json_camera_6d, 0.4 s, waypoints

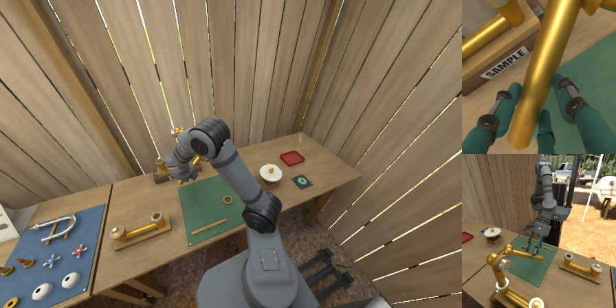R -239 113 859, -13 27 95, 87 -42 24, 45. Base. Camera 810, 0 -75 -66
{"arm": {"position": [-0.239, 0.113, 0.859], "rotation": [-0.467, -0.865, 0.181, 0.875, -0.423, 0.238], "gripper": 0.045}, "base": [0.000, 0.000, 0.000]}

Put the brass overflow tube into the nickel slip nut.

{"arm": {"position": [-0.265, 0.132, 0.795], "rotation": [-0.624, -0.760, -0.183, 0.752, -0.648, 0.124], "gripper": 0.034}, "base": [0.000, 0.000, 0.000]}
